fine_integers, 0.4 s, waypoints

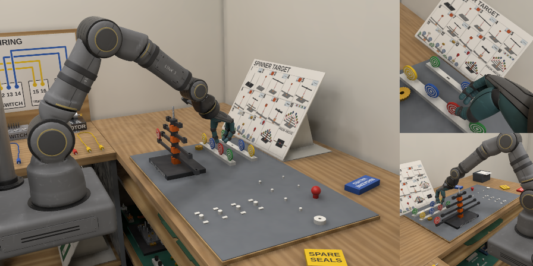R 565 113 73, 1 21 -98, 100 0 1, 14, tips 12 26 105, 20 53 106, 6 52 105. Base. Camera -5 -1044 487, 38 88 -29, 91 -41 -4
56469,11342,7266,-21104,-21212,-2285,1369,1239,2625,10466,2012,5267,10570,587,5240,10536,0,0,0

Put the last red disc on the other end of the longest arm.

56379,11632,5218,-21113,-21201,-2289,1384,1260,2672,10460,2011,5334,10573,586,5247,10534,-1,-1,1
